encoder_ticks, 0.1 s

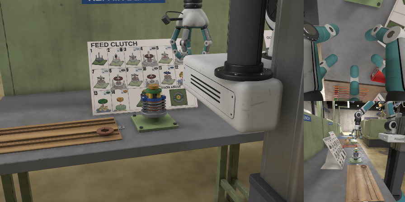R joints -11 11 122 -1 47 53, 482 78 242, 0 -1 -100, 74 -67 0, 75, tips 0 -52 147, 40 -13 147, 24 34 147, -24 34 147, -40 -13 147. Torso joints 755. Base. Camera -495 430 406, 93 -20 -30, -22 -98 -1
1927,2175,3434,2042,2586,2650,75,0,-52,147,40,-13,147,24,34,147,-24,34,147,-40,-13,147,755,0,0,2048

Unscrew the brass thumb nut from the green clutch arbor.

1886,2195,3415,2049,2580,2925,60,0,-41,147,34,-11,147,21,28,147,-21,29,147,-34,-11,147,755,0,0,2048
